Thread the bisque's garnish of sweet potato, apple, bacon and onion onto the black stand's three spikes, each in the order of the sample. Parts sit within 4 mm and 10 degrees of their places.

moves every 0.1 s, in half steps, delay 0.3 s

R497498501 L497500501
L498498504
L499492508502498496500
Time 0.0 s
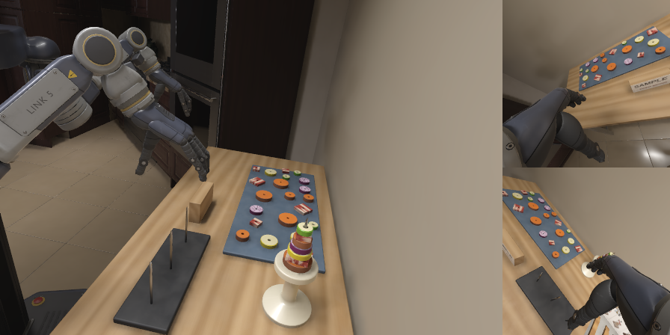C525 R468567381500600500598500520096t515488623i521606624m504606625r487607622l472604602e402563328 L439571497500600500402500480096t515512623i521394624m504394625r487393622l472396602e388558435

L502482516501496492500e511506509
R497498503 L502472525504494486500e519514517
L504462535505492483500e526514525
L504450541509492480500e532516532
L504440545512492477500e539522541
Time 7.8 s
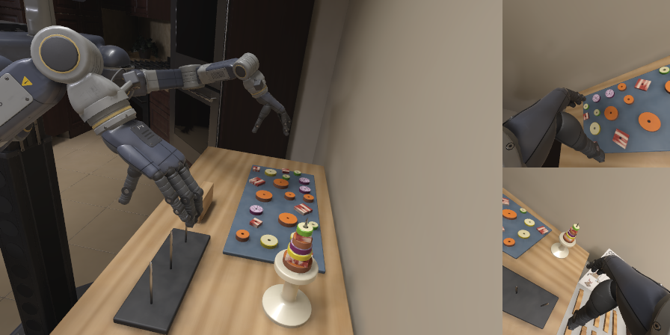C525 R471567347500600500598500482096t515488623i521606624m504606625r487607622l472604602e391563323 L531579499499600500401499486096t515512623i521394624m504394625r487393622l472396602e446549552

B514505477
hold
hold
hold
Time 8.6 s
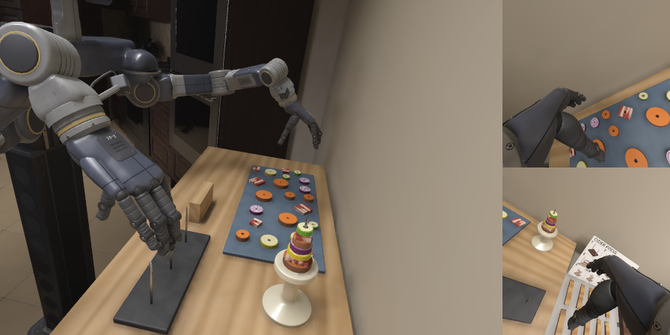C525 R467566335500600500595500468096t515488623i521606624m504606625r487607622l472604602e384564322 L548579476500600500400500500096t515512623i521394624m504394625r487393622l472396602e477549538

hold
hold
L497498501
Li501500500r500511501l500502501
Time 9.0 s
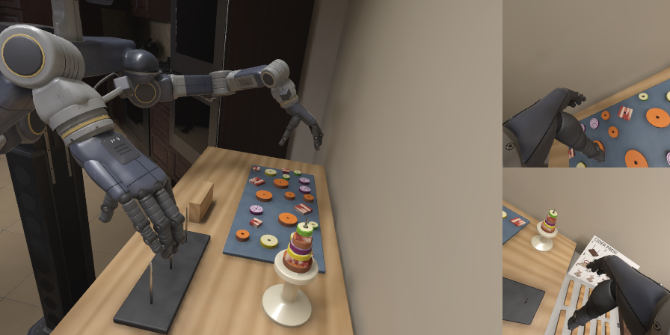C525 R468567334500600500595500468096t515488623i521606624m504606625r487607622l472604602e385563322 L549579476500600500400500500096t515512623i521394624m504394625r487393622l472396602e477549538

Li502500500m501500500r500542494l502524507
R499500502 Li502500500m502500500r502564467l506554496
Lr503552448l507561468
Lr502523455l504538454
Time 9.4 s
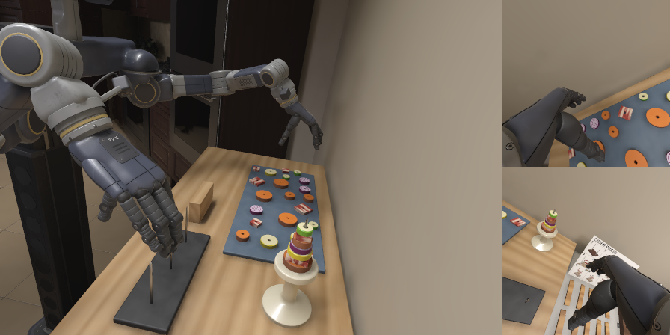C525 R468567334500600500595500468096t515488623i521606624m504606625r487607622l472604602e385563322 L549579476500600500400500500096t515512623i522395624m504394625r487409622l472402605e478549538

Li501500500r501503476l502512463
Ll500500483
Lt500499500i500502501m500501500r500500496l501500495
R491498491500494500500 L497506507t500491501i500512501m500509500l500500498
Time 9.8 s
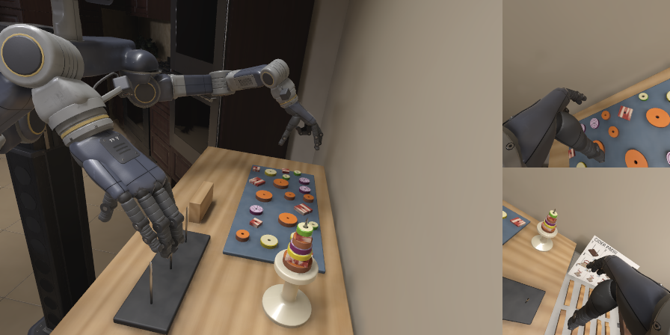C525 R468567334500600500595500468096t515488623i521606624m504606625r487607622l472604602e385564322 L549579476500600500400500500096t515512623i523394624m506394625r490460572l478462570e478549538

R481498478500484500500 L495514517t500489501i500515501m500512500
R473498468500478500500 L492528533498500499500t500485501m500512500
R466500463500474500500 L490540546496500500500t500494501i500498500m500501500
R462498461500472500500 L487558558494500499500t500494501i500501500m500503500r500500499l501500499
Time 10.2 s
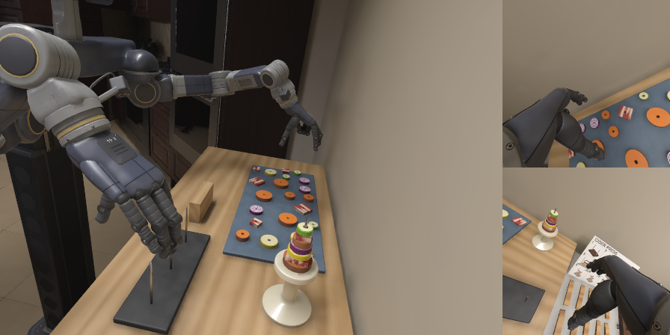C525 R467567333500600500596500471096t515488623i521606624m504606625r487607622l472604602e384564322 L549580477500600500400500500091t515507624i524403626m506399625r490460566l479461560e477549539

R462498461500470500500 L486574566492500499500t500497500i500504500m500504500r501500500l501500500e452556549
R462498461500470500500 L487584569491500500500t500498500i500503500r500500501e447556546
R460500462500472500500 L489588565489500500500t500499499i500503500m500505500r500500501e443562540
R463500466500474500500 L489588554491500500500i500501500m500501500r499500500e451562526
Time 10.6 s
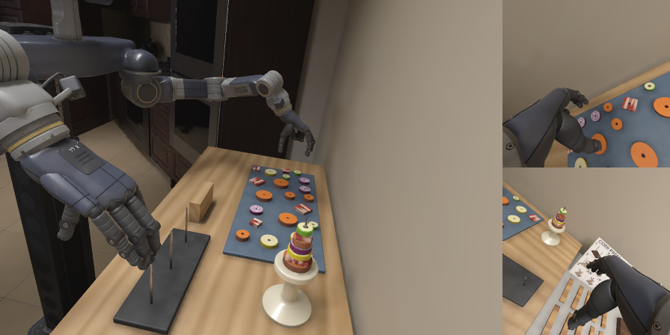C525 R460567325500600500600500491096t515488623i521606624m504606625r487607622l472604602e378568323 L547591487500600497400500500075t515497625i524408626m506406625r490460566l479461560e472557546

R465500471500476500500 L490584542494500499500t500495500i500504500m500503500r500500497l500500498e458558516
R474498480500482500500 L493570525496500500500t500498500i500500499r500500499l500500499e471544507
L496550514t499500500i500500499m501501500e485530500
L498528505498500499500t500502500i500499500r500500501l500500501e495516498
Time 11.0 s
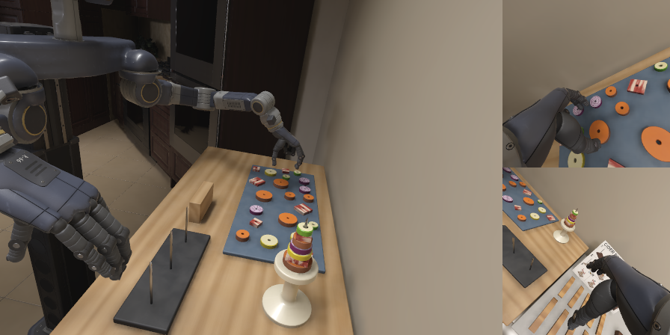C525 R452567317500600501599500512096t515488623i521606624m504606625r487607622l472604602e374570323 L545610500500599490400500500068t515495624i524412626m506411625r490460566l479461560e460570555

R499500502 L499512502
L499502502
hold
hold
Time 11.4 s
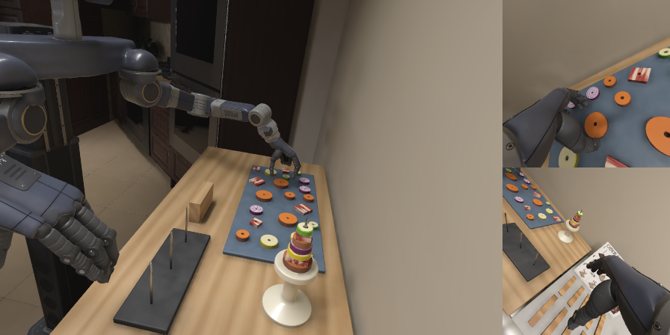C525 R450567315500600501598500517096t515488623i521606624m504606625r487607622l472604602e373569324 L545620502500599488400500500066t515494625i524412625m507412625r490460566l479461559e455577556

hold
hold
R497498501
hold
R495498502
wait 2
L497502501m500501500
L498522499t500496500i500505500m500505500
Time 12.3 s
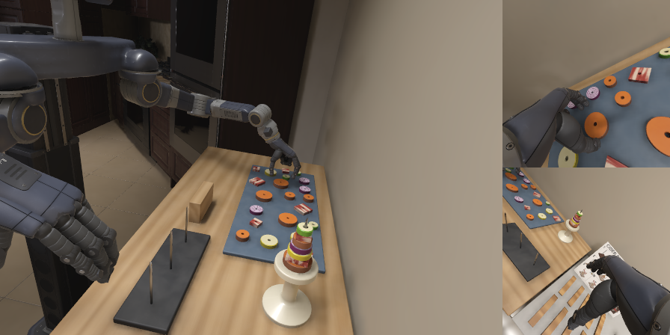C525 R450567315500600500598500517096t515488623i521606624m504606625r487607622l472604602e373569324 L545620502500599488400500500067t515494625i524412625m507412625r490460566l479461560e455577556

L498542499
L498542499t500496500m500505500
L498532499t500496500i500505500m500505500
Lt500496500i500505500m500505500
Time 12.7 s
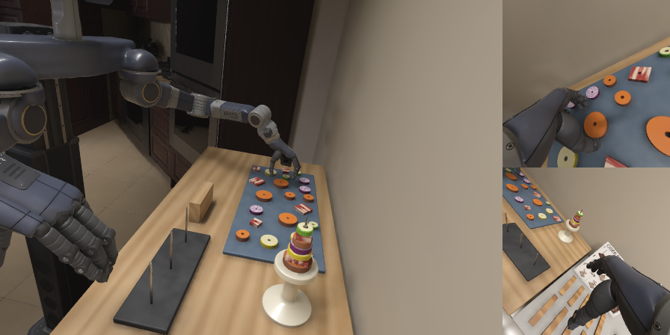C525 R450567315500600501598500517096t515488623i521606624m504606625r487607622l472604602e373569324 L545622502500599488400500500065t515494625i524413625m507414625r490460566l479461560e455578556

L497504501t500496500i500505500m500505500
Lt500501500i500505500m500501500
L497500501t500499500i500501500
L497488501t500494500i500502500m499503500r500500499l500500499
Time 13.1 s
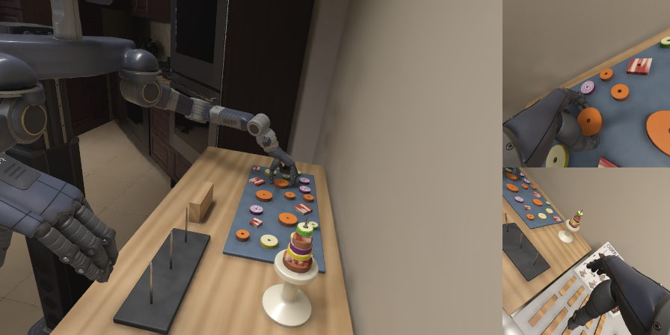C525 R450567315500600501598500517096t515488623i521606624m504606625r487607622l472604602e373569324 L545628502500599488400500500054t515489625i524420625m507419625r490460566l479461560e454582554

L496468498t500488499i499503499m499505499r500500497l501500497e509478504
L495444496t501487499i499505499m500505499e512466508
L491426490t501487499i499507499m500506499r500500497l501499497e515462505
L482420468m500507499r500500497l501499497e520462500
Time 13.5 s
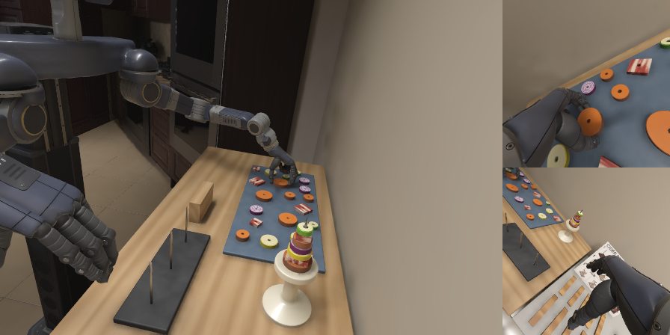C525 R450567315500600501598500517096t515488623i521606624m504606625r487607622l472604602e373570324 L545627502500599488400500500052t515488625i524421626m506421625r490460565l478461559e454582555

L468420444e527460494
L458434427m500506499r500500497l500500498e532466488
L452448415r500500497l500500498e538472480
L449460407e543476471
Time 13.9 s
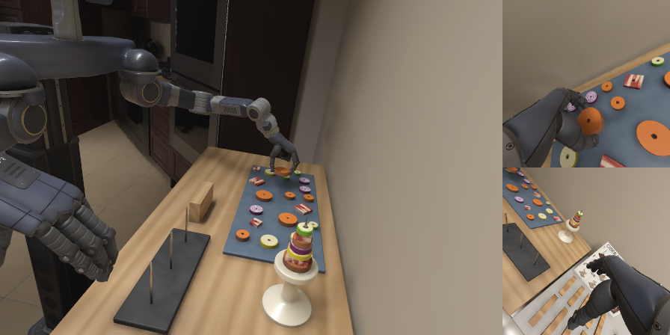C525 R450567315500600501598500517096t515488623i521606624m504606625r487607622l472604602e373569324 L542612497500599488400500500050t515487625i523422625m506421625r490460561l479460555e456574556

L449466407e546476466
L447470407r500499498l500499499e551478455
L446472406e555478446
L446476404e557480436
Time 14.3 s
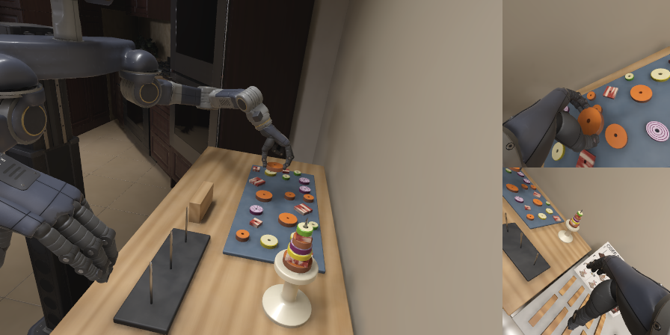C525 R450567315500600501598500517096t515488623i521606624m504606625r487607622l472604602e373570324 L532601478500599488400500500050t515487625i523422625m506422625r490460558l479460553e464568552

L446480404t500488499r499499499l500499499e557480427
L446484404e554476423
L446486404e551478411
R499498502 L446488404r500498499e545482404
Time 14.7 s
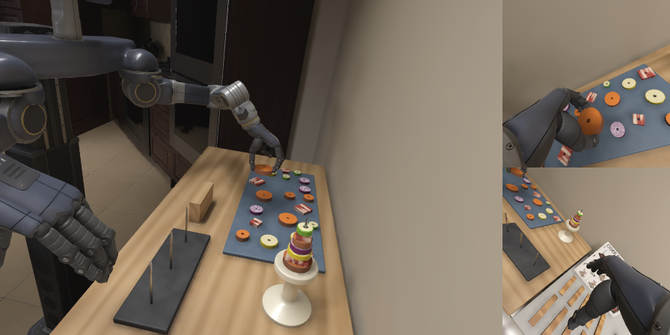C525 R450567315500600501598500517096t515488623i521606624m504606625r487607622l472604602e373569324 L520595457500599488400500500050t515487625i523422625m506422625r491459557l479459552e475563541

L446490404e538482401
L444494405e530486397
L444496405e522488392
L446498404e513494388
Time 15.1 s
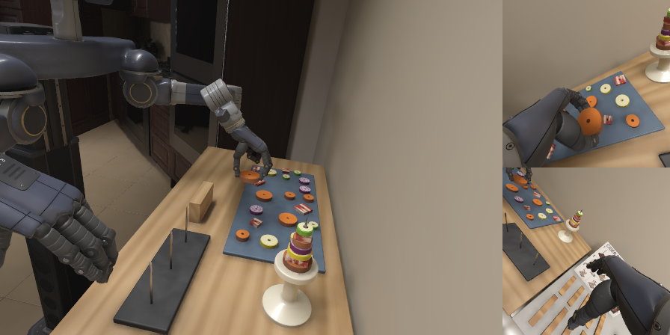C525 R450567315500600501598500517096t515488623i521606624m504606625r487607622l472604602e373569324 L509593436500599488400500500050t515487625i523422625m506422625r490458556l478458551e486558522

L446500404e503494385
L446502406e494494390
L446502406e486494393
L446502406e477496394
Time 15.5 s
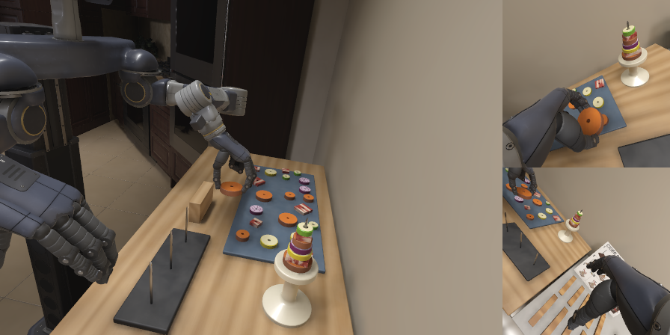C525 R450567315500600501598500517096t515488623i521606624m504606625r487607622l472604602e373569324 L497592415500599488400500500050t515487625i523422625m506422625r490457556l478458551e490556498

L446502406e468498396
L446502406e459494396
L446502404e451494399
L446502404e445494408
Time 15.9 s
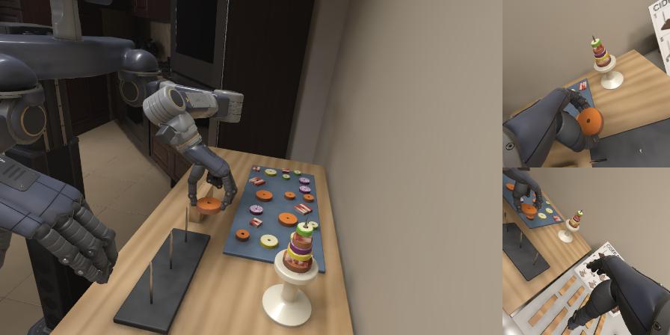C525 R450567315500600501598500517096t515488623i521606624m504606625r487607622l472604602e373569324 L485593393500599488400500500050t515487625i523422625m506422625r490457556l478458551e487554474

L445504408e438496413
L449504414e432498417
L455506423e435500434
L469514447e452502456
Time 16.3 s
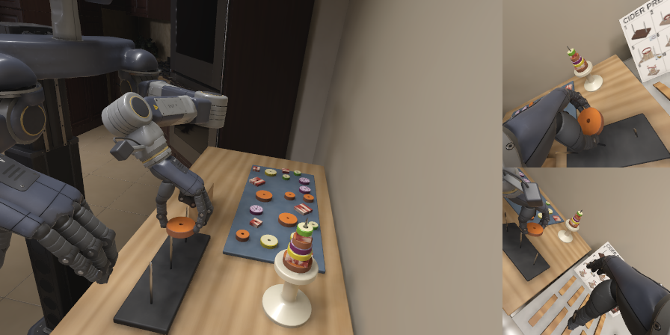C525 R450567315500600501598500517096t515488623i521606624m504606625r487607622l472604602e373569324 L472594369500599489400500500050t515487625i523422625m506422625r490457556l478458551e473553448

L483518470
L491510490
hold
hold
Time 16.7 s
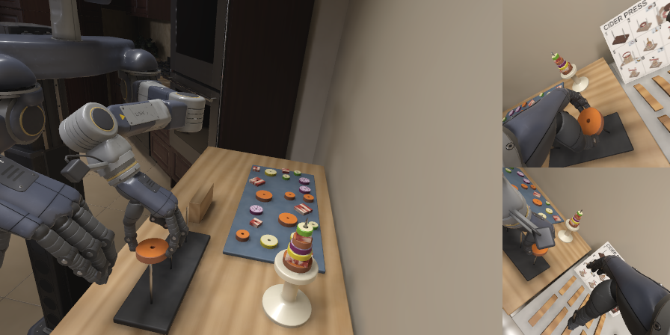C525 R449567315500600501598500517096t515488623i521606624m504606625r487607622l472604602e373569324 L465597357500599489400500500050t515487625i523422625m506422625r490457556l478458551e463553438

hold
L499504506
L500512509
L501518507
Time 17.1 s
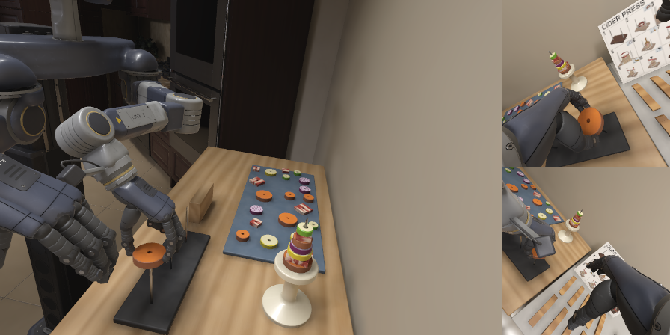C525 R450567315500600501598500517096t515488623i521606624m504606625r487607622l472604602e373569324 L464598356500599488400500500050t515487625i523422625m506422625r490457556l478458551e462553437

L500524504
L498534504
L498542504497500501500
L498548505491500500500
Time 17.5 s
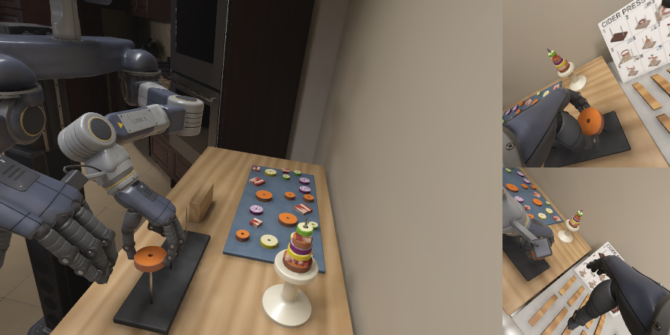C525 R450567315500600501598500517096t515488623i521606624m504606625r487607622l472604602e373569324 L465602357500599488400500500050t515487625i523422625m506422625r490457556l478458551e463556438

L499554508485500500500t499488499
L499558506485500500500e515536520
L499558506487500501500e511532516
L498558505491500500500e503528508
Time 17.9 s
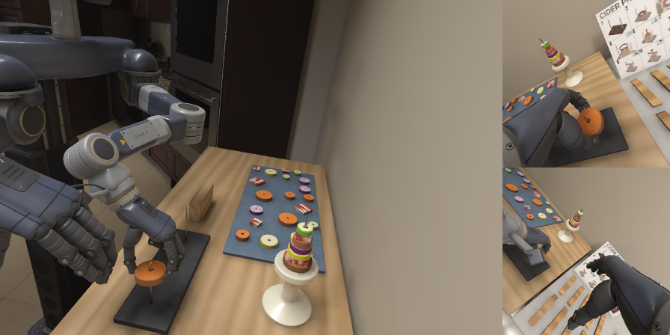C525 R450567315500600501598500517096t515488623i521606624m504606625r487607622l472604602e373569324 L464611357500599484400500500050t515487625i523422625m506422625r490457556l478458551e464560439

L498554504
L499536502
L498516504
L498504504
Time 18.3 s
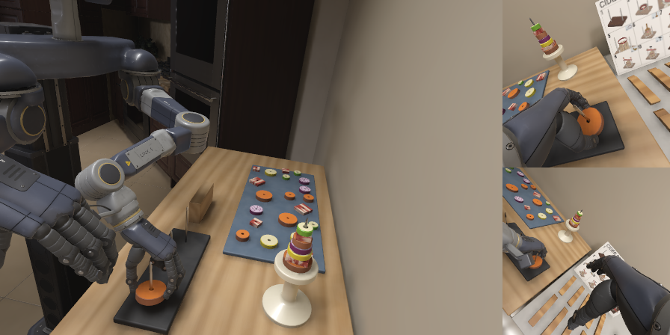C525 R450567315500600501598500517096t515488623i521606624m504606625r487607622l472604602e373569324 L464624357500597476400500500050t514487625i524422625m506422625r490457556l478458551e466568443

Lt501487499
hold
hold
L499500502t500494500i500503500m500503500
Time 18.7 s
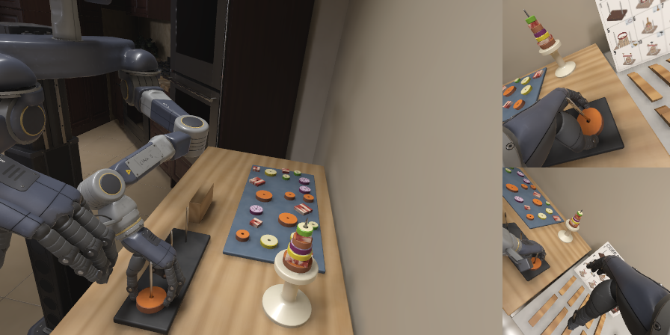C525 R450567315500600501598500517096t515488623i521606624m504606625r487607622l472604602e373569324 L464627357500597476400500500050t514487625i524422625m506422625r490457556l478458551e466570443

Lt499500500i500501500m500501500
Lt500501500i500498500m500498500
L498498504t500502500i500497500m500497500
L498486504t500503500i500496500m500495500
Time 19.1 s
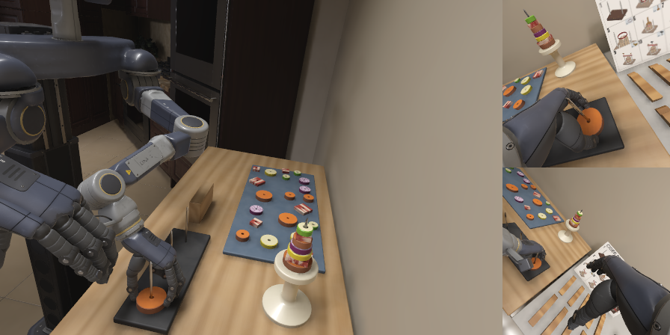C525 R450567315500600501598500517096t515488623i521606624m504606625r487607622l472604602e373569324 L464627357500597476400500500051t514488625i524422625m506422625r490457556l478458551e466570443

L499468502t500507500i500492500m500491500r500501502l500501501
L499444502t501505500m500493500r500502506l501503503
L499426502t501502500r500501504l501502505e507462499
L498408504r500503504e506452496
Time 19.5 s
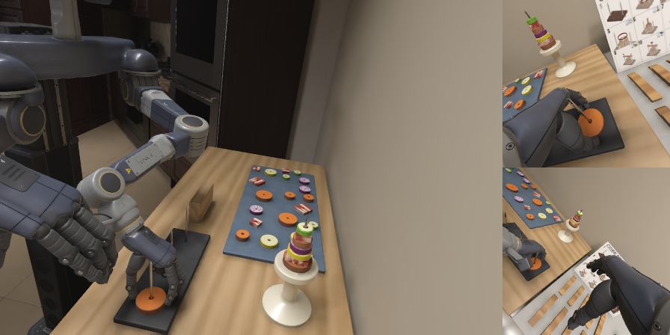C525 R450567315500600501598500517096t515488623i521606624m504606625r487607622l472604602e373569324 L464626357500597476400500500057t514491625i524419625m506418625r490457556l478458551e466570443

L499396506r500501505l500500502e505448498
L509400519l500500502e514448508
L518414539
L532446567503500499500r500500502l500500502
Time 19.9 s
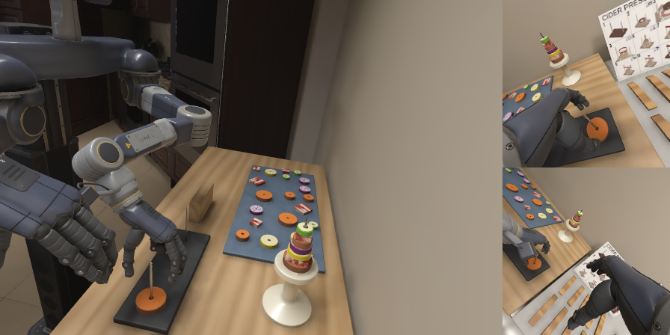C525 R450567315500600501598500517096t515488623i521606624m504606625r487607622l472604602e373569324 L464609357500597476400500500067t515494625i524413625m506412625r490460561l479461556e467563443

L543476589r500500501
L550494599502500501500l500500502e558502585
L551500602504500502500e551504591
L549504601e542508589
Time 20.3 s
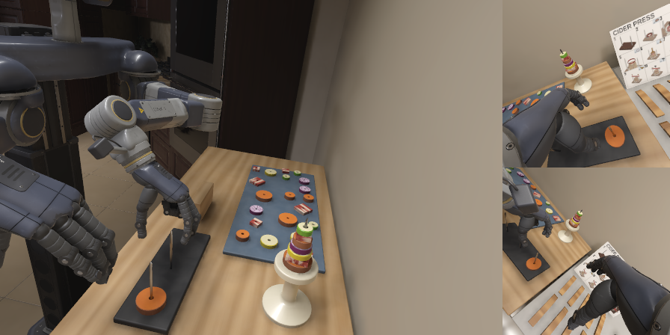C525 R450567315500600501598500517096t515488623i521606624m504606625r487607622l472604602e373570323 L471593370500597477400500500067t515494625i524413625m506412625r490460566l478461558e477555453

L548506598504500500500e536508595
L548506598e529508598
L550506599504500500500e521508599
Re498496499 L549508601e511510603
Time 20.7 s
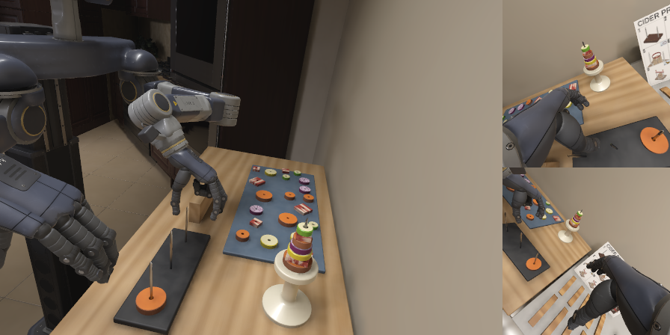C525 R450567315500600501598500517096t515488623i521606624m504606625r487607622l472604602e373569324 L481594389500598478400500500067t515494625i524413625m506412625r490460566l478461559e485556468

L549510601504500500500e505512603
L550512599e496512608
L548518598504500500500e488516606
L548516598e479512607
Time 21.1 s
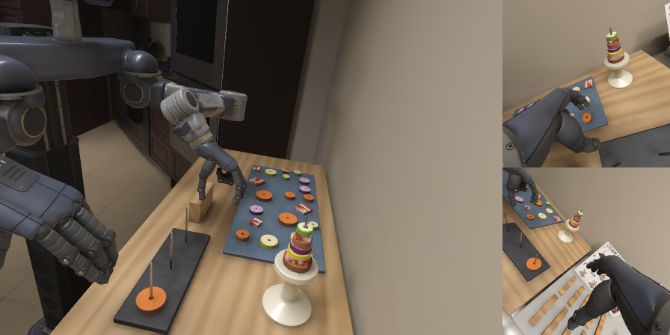C525 R450567315500600501598500517096t515488623i521606624m504606625r487607622l472604602e373570323 L493596410500598481400500500067t515494625i524413625m506412625r490460566l478461559e490558491

L548520598504498500500e472514602
L548522598e464514596
L549524596503500499500e456516594
L548526598502500501500e449516589
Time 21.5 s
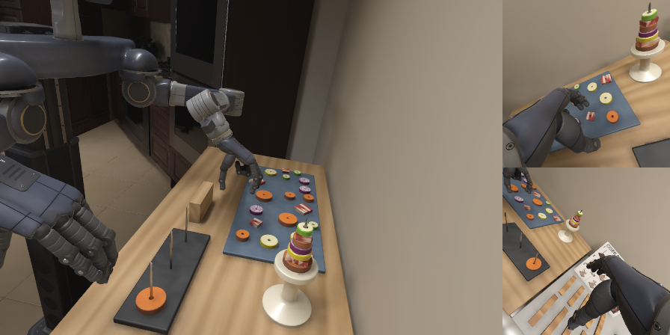C525 R450567315500600501598500517096t515488623i521606624m504606625r487607622l472604602e373569324 L505600434500599484400500500067t515494625i524413625m506412625r490460566l478461559e486561520

L546528597504500502500e448518578
L547532595504500500500e448516569
L546536593e445520559
L540540581e451520546
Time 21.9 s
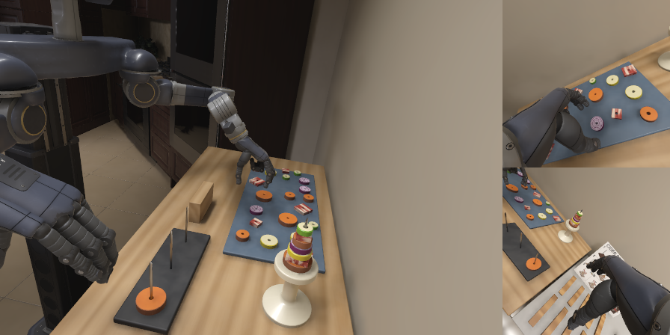C525 R450567315500600501598500517096t515488623i521606624m504606625r487607622l472604602e373569324 L515605452500599485400500500067t515494625i524413625m506412625r490460566l478461559e479564536

L533546567503500499500
L520544544
L508534521
L503520508
